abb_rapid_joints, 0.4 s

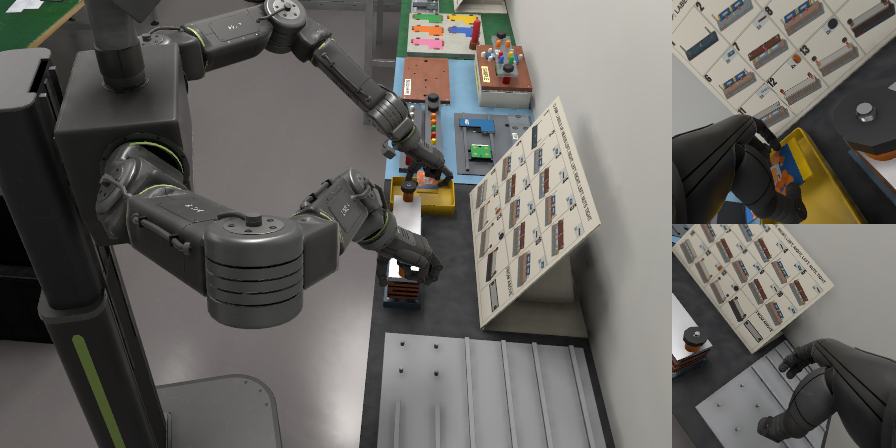R joints 133 62 -142 137 53 -60 88, 441 -228 189, 0 0 -100, 100 -5 0, 55, tips 12 5 104, 20 73 106, 5 73 105, -9 34 55, -18 33 50. L joints 91 39 -121 87 56 -32 58, 613 182 52, 1 0 -100, -96 27 -1, 27, tips 13 -13 91, 14 -67 92, 5 -38 53, -8 -35 48, -18 -34 43. Torso joints 707. Base. Camera 205 -932 899, 14 76 -63, 98 -18 -1
T_ROB_R: MoveAbsJ [132.8,61.5,-142.1,137.3,53.4,-59.6,87.7], vmax, fine, tool0;
T_ROB_R: g_MoveTo 55.3;
T_ROB_R: Set_thumb [12.4,5.2,104.2];
T_ROB_R: Set_index [19.8,73.1,105.6];
T_ROB_R: Set_middle [5.4,73.2,105.4];
T_ROB_R: Set_ring [-8.5,33.7,55.2];
T_ROB_R: Set_little [-18.1,33.0,50.2];
T_ROB_L: MoveAbsJ [91.3,39.0,-120.9,86.8,56.4,-32.3,57.7], vmax, fine, tool0;
T_ROB_L: g_MoveTo 27.1;
T_ROB_L: Set_thumb [13.4,-12.7,91.4];
T_ROB_L: Set_index [13.6,-66.9,91.5];
T_ROB_L: Set_middle [5.2,-37.9,53.1];
T_ROB_L: Set_ring [-8.2,-34.7,47.5];
T_ROB_L: Set_little [-18.2,-34.0,43.4];
Set_torso [706.5];
Set_base [0.0,0.0,0.0];

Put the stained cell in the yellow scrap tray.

T_ROB_R: MoveAbsJ [132.8,61.4,-142.1,137.2,53.3,-59.6,87.7], vmax, fine, tool0;
T_ROB_R: g_MoveTo 55.6;
T_ROB_R: Set_thumb [12.5,5.3,104.2];
T_ROB_R: Set_index [20.4,73.5,105.6];
T_ROB_R: Set_middle [5.3,73.1,105.4];
T_ROB_R: Set_little [-17.9,33.1,50.3];
T_ROB_L: MoveAbsJ [91.2,41.0,-120.5,89.9,54.1,-33.5,59.4], vmax, fine, tool0;
T_ROB_L: g_MoveTo 12.0;
T_ROB_L: Set_thumb [14.0,-24.8,87.8];
T_ROB_L: Set_index [15.2,-54.5,87.5];
T_ROB_L: Set_middle [5.2,-37.9,53.0];
T_ROB_L: Set_ring [-8.2,-34.8,47.2];
T_ROB_L: Set_little [-17.9,-34.0,43.4];
Set_base [0.1,-0.1,0.0];
